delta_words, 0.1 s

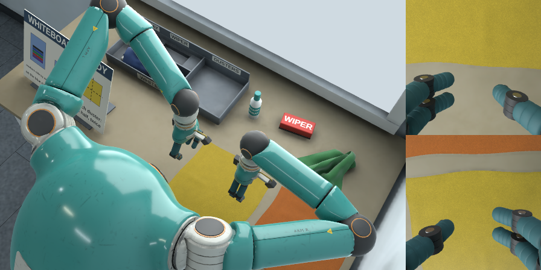R 151 1154 544, 0 100 -1, -60 -1 -80, 38, tips 0 -28 146, 12 27 147, -12 27 147. L -20 1152 666, 0 100 0, -60 0 -80, 38, tips 0 28 146, 12 -27 146, -12 -27 146. Base. Camera 1264, 2 85 53, 100 -3 0

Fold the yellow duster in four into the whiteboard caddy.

R left 1 away 1 tipaway 0 open 1t500500500i500500500m500500500 L left 1 away 1 tipaway 0 open 1t500500499i500500500m500500500 B499489500
